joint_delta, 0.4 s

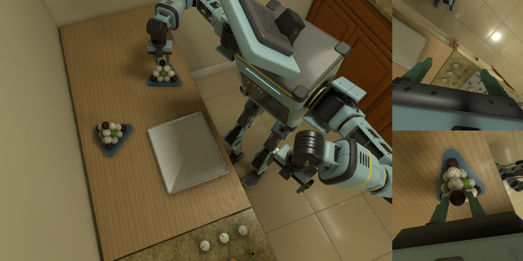R joints 116 109 -93 130 90 -93 -25, 262 -497 118, 0 0 -100, -72 70 0, 43. L joints 140 60 -88 114 117 -109 59, 380 293 325, 0 0 -100, 0 100 0, 110. Torso joints 461. Base. Camera 772 315 1151, -32 -35 -88, -74 68 -1

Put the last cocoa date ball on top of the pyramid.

R504499517499513483501500
